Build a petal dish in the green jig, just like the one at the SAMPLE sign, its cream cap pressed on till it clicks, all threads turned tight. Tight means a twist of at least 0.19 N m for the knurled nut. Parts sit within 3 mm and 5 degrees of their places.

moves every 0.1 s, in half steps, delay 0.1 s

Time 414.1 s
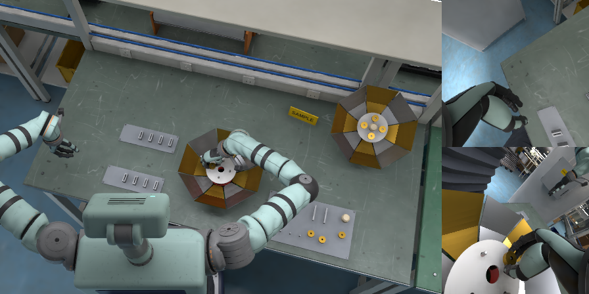C566 R489902413502600499401502511018t511523604i520555606m505553605e562836365 L367875414560580499579441516016t513475605i520446605m506446606e328792359

R498498492502596502500t505505499i499496499e515546456
R498498494504600502500
R500498498504606500500
R500496498504608500500
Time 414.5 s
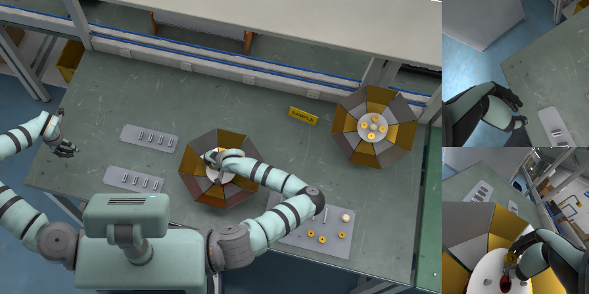C566 R489903412500600498437501577019t512523605i520555605m505554605e565843357 L367875414560580499579441516016t513475605i520446605m506446606e328792359

R500494498504608498500
R498494500504610498500
R498494500504608496500
R498494498502608496500
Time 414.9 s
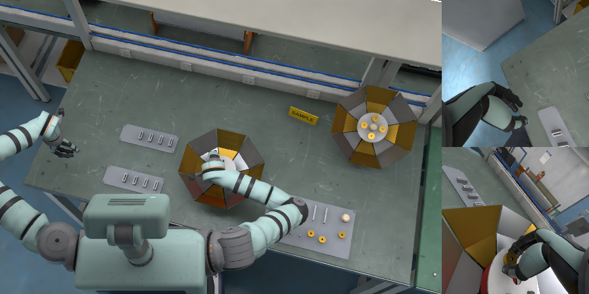C566 R489903412498600499515501599019t513522605i520555605m505553605e553862355 L367875414560580499579441516016t513475605i520446605m506446606e328792359

R496494502504606498500e321612454
R498494500502586496500e317588440
R502498494500560494500t502507499i500500499m500498500e355546454
R502498494500532494500t499502499i500501500m500498499
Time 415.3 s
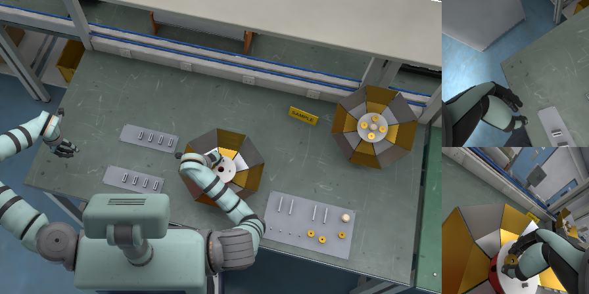C566 R488902413498600500579502561019t514522605i519553605m506554605e518884347 L367876414560580499579441516016t513475605i520446605m506446606e328792359

R504498494502512496500t498498500m500499499
Rt499497500i500501500m500499499
Rt499496500i500501500m500500499
Rt500496500i500503500m500501500
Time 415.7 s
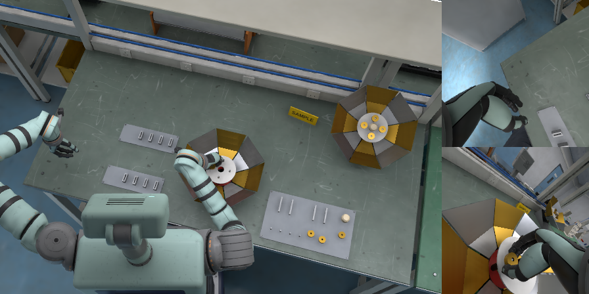C566 R488903412500600500587500549022t513521605i520555605m506555605e509886343 L366876414560580499579441516016t513475605i520446605m506446606e328792359

Rt500495500i500505500m500505500
Rt500498500i500505500m500505500
hold
Rt500501500m500502500
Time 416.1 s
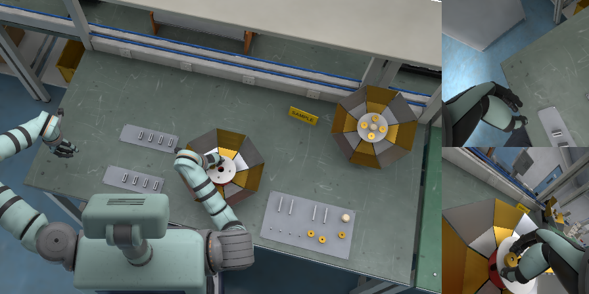C566 R488903412500600501587499549030t513516605i520559605m506559605e508886343 L366876414560580499579441516016t513475605i520446605m506446606e328792359

R502496498500498500500
R502494498500482500500e522500502
R500490498502458498500
R500488498502430498500
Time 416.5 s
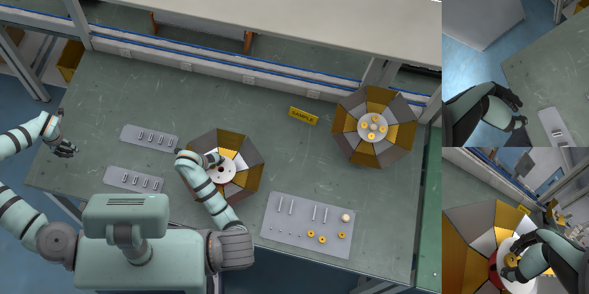C566 R488902412501600501584499554031t513517605i520561605m506561605e510886343 L366876414560580499579441516016t513475605i520446605m506446606e328792359

R504488498500406500500
R506490496500396500500
R506490496498394502500t500502500m500499500
R504488498496392502500t500506500i500494500m500493500
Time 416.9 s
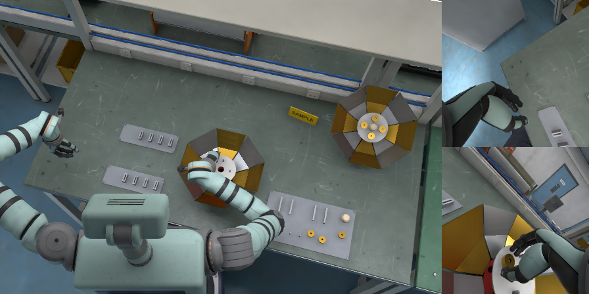C566 R488900412502600503533496594031t513517605i520561605m506561605e542873350 L367876414560580499579441516016t513475605i520446605m506446606e328792359

R502488498498390502500i500490500m500491500
R500492496498392504500t500505500m500495500
R500494498498392504500t500505500i500496500m500496500
R502494500498392502500t500504500i500498500
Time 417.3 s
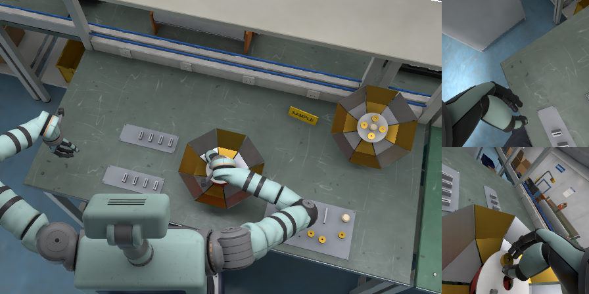C566 R488899411501600502453499588018t513523605i520553605m506553605e563852352 L367875414560580499579441516016t513475605i520446605m506446606e328792359

R506494504498394502500t500500499i500501500m499500500
R504494506500396504500t500504499i500497500m500498500
R500494504500394504500t501506498i499495499m500497499
R498494500498392502500m500497499
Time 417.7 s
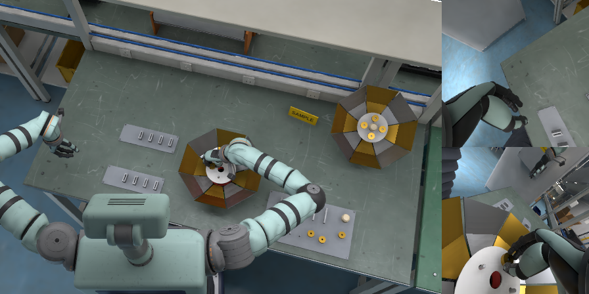C566 R489899412500600501403499526014t513526604i520553605m505552605e565839360 L367876414560580499579441516016t513475605i520446605m506446606e328792359

R498494498498392502500m500498499
R498494498498392500500t500502500
R496496500500394500500t499495502i501503501m500502501
R496496500500414500500t499498501i500501501m500500501
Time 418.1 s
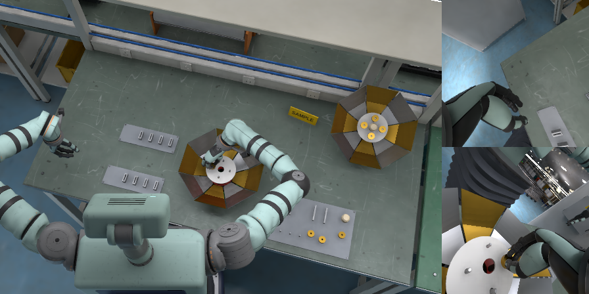C566 R489899412498600500415498447005t514531603i519548604m505549604e553840372 L367875414559580499579441516016t513475605i520446605m506446606e328792359

R498494500500440498500t499497501i501503500m500502501
R500494498500466498500i500501500
hold
hold
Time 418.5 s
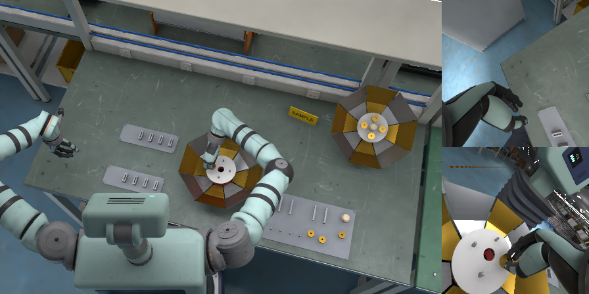C566 R488899412498600499450498413010t513528604i520550605m505551605e543839380 L366876414560580499579441516016t513475605i520446605m506446606e328792359

R502500498500500498500
R502504498
R502506498
R500508498
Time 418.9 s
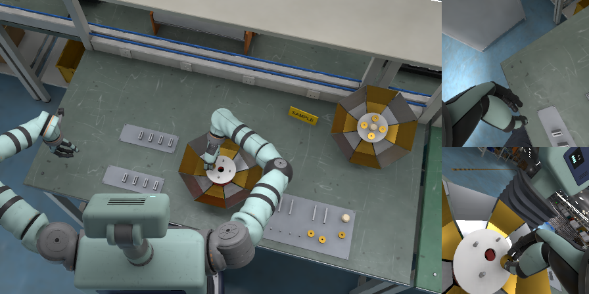C566 R489899412499600499451499413010t512528604i520551605m506551605e542839380 L367875414560580499579441516016t513475605i520446605m506446606e328792359

R502510498500504500500
R502514498498510500500
R502518500498518500500m500501502
R502520500500524500500
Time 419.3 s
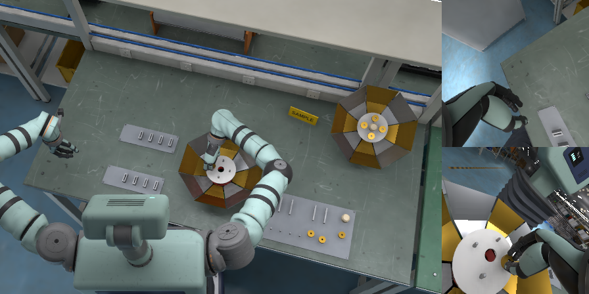C566 R489900412499600498448498415010t512528604i520550605m505550604e542840380 L366875414560580499579441516016t513475605i520446605m506446606e328792359

R502522500500534498500t501500500m500503502
R504522500500544498500t501505499i500499500m500500501
R504522502500548500500t501510497i499496499m500498500
R504522502498548500500t502516495i499494498m499496499
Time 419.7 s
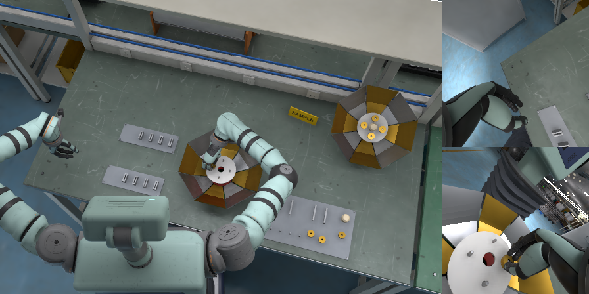C566 R488900412499600499428499431010t512527604i520550605m506550604e547841376 L366875414560580499579441515016t513475605i520446605m506446606e328793360

R504520502498548500500m499495499
R504520502500548500500
R504520502500548500500t503512496m500499499
R502520500500548500500t503509498i498495499m500502501
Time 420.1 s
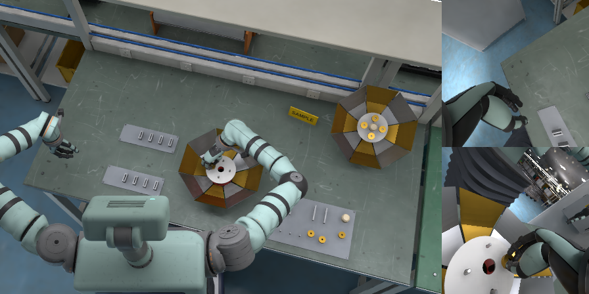C566 R489900412498600499408498461005t511530603i521551605m505545603e554842370 L367875414560580499579441515016t513475605i520446605m506446606e328793360

R502520500500548498500t503505498i498496499m500503501
R502520502500548500500t503504499m500503501
R504520502500548500500t503502500i499498500m500503502
R504520502500548500500
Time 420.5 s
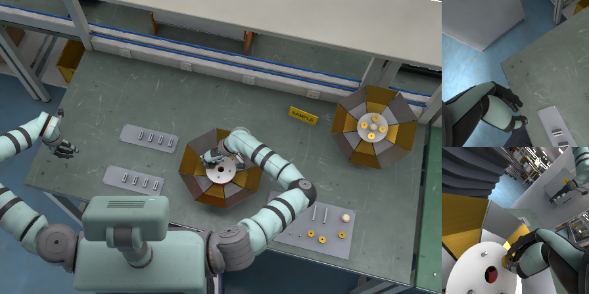C566 R489900412498600500400498496006t510530603i521550605m505547603e560842364 L366875413560580499579441515016t513475605i520446605m506446606e328793360

R504520502500548500500t503505499i499497500m500502501
R504520502500548500500
R506520502500548500500t503503500
R506520502500548498500t503502500i499499500m501503501
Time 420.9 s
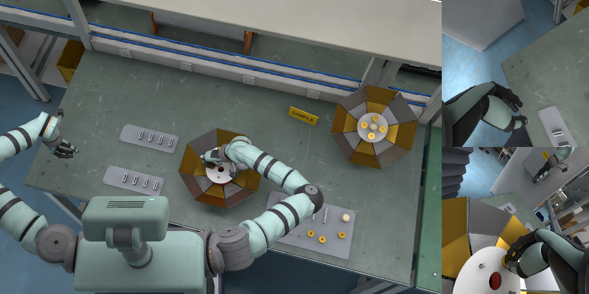C566 R489900412498600501405498532006t510530603i521550605m505547603e565840359 L366875413560580499579441515016t513475605i520446605m506446606e328793360

R506520502500548498500t503501500
R506520502498548500500t504499500i498500500
R506520502498548500500m500503502
R506520500500548498500
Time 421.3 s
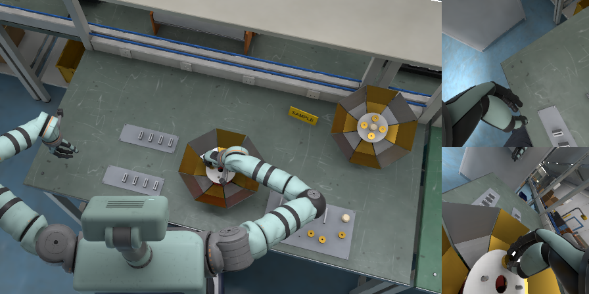C566 R488900412499600501422498563006t509531603i521550605m505549603e566842356 L366875414560580499579441515016t513475605i520446605m506446606e328793360

R508520500500550498500t505503500i498498499m500501501
R508520500500550500500t505508499i499496499m500499501
R508520500500550500500t506512496i498494498m500497499
R508520500498550500500t506512496
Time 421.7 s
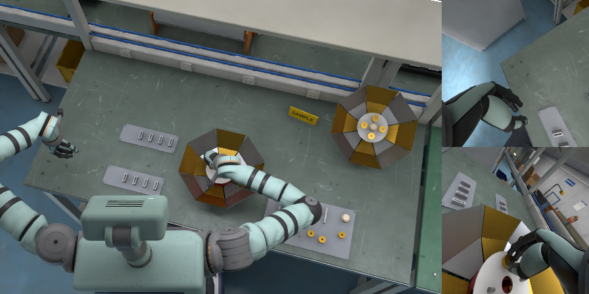C566 R488900412499600502450498586007t508530603i520550605m505549603e564850353 L366876414560580499579441516016t513475605i520446605m506446606e328793360

R508520500498550500500t507510497i498495499m500498500
R510518500498550498500t508507498i498496499
R510518500498548498500t508505499i498497499m500502501
R510518502498548498500t507503500i498498500
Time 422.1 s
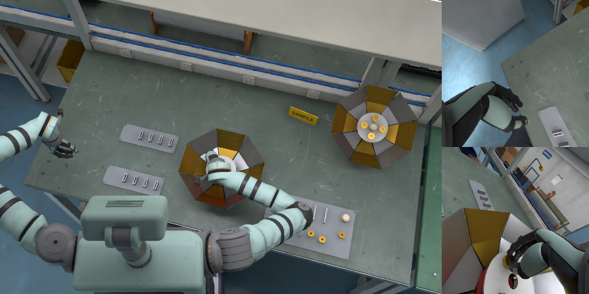C566 R488900411499600503484497599003t506532602i521549604m505547603e558859351 L366875414560580499579441516016t513475605i520446605m506446606e328792360

R510518500498542498500t507501500i498499500m500503501
R510518500498532498500t507501501m500503502
R510518498498518498500t507500501m500503502
R510518498t507502501i498498500m500502502
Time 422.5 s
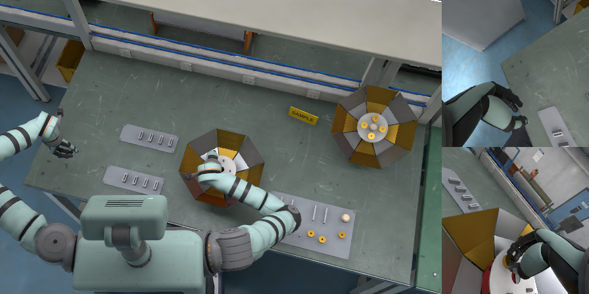C566 R488900412500600502514498599004t506532602i521550605m505547602e550867351 L366875414560580499579441516016t513475605i520446605m506446606e328792360

Rt507502500
hold
Rt507499501i499499500m500503502
R510514498t507498501m500504502
R510510498i499500500
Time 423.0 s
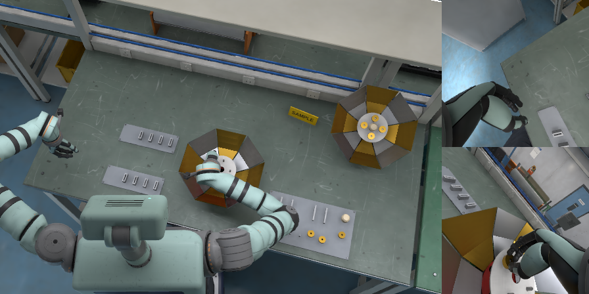C566 R488900412501600502516498599004t506532602i521550605m505547602e550868351 L366876414560580499579441516016t513475605i520446605m506446606e328792360

R510500498e502496502
R508488496e502494504
R506474496t503497501i499502500m500504501e498496508
R502462496t501491501i500507500m500508501e498494510
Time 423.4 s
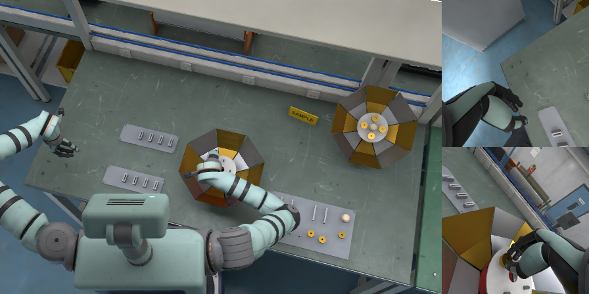C566 R489898412501600501516498599009t512530603i520550605m505551604e550867352 L367876414560580499579441516016t513475605i520446605m506446606e328792360

R500472496t500488501i500511500m500510501
R498488498
Rt500494500
hold
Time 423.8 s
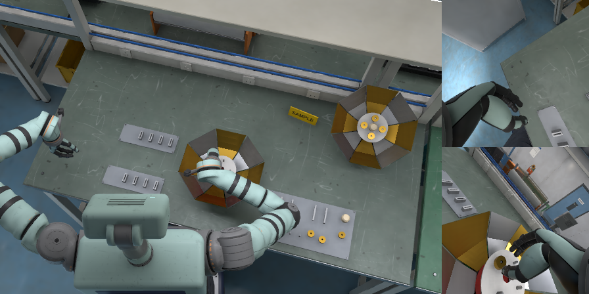C566 R489894411501600501516498599029t512519604i520560605m505561605e550866353 L366875414560580499579441516016t513475605i520446605m506446606e328792359

hold
hold
Re488520488
R500498498e462552465
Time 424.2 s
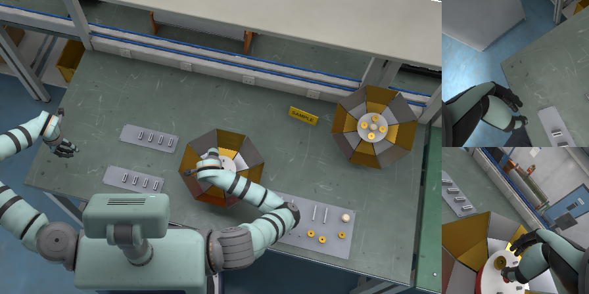C566 R489894412501600501516498599031t512518604i520561605m505561605e550866353 L367875414560580499579441516016t513475605i520446605m506446606e328792359

Re439568449
Re427568447
Re421560449
Re415552451
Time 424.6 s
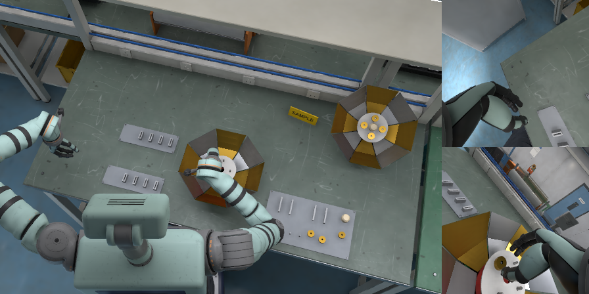C566 R489894412500600501516499599031t513517604i520561605m505561605e538879343 L366876414560580499579441516016t513475605i520446605m506446606e328792359

Re411540455
R502498498e438524471
Re476508488
hold
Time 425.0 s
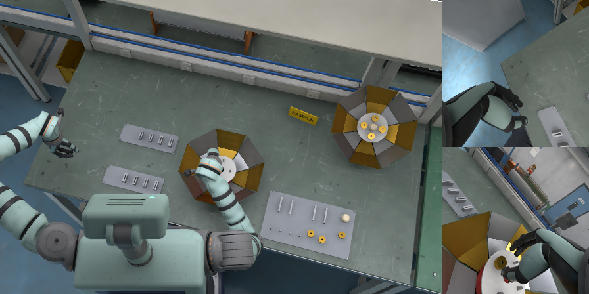C566 R489894411501600501516499599031t513517604i520561605m505561605e521888335 L366876414560580499579441516016t513475605i520446605m506446606e328792359

hold
R504496496
R516480488500496500500
R534466478500490500500
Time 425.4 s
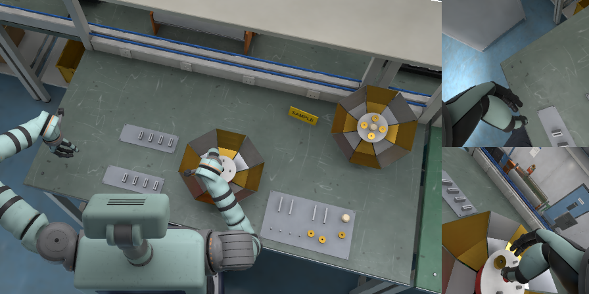C566 R490894411501600501516499599031t513517604i520561605m505561605e520888334 L367876414560580499579441516016t513475605i520446605m506446606e328792359

R560474463500478500500
R581486449500466500500
R589492443500460500500
R591496443498458500500
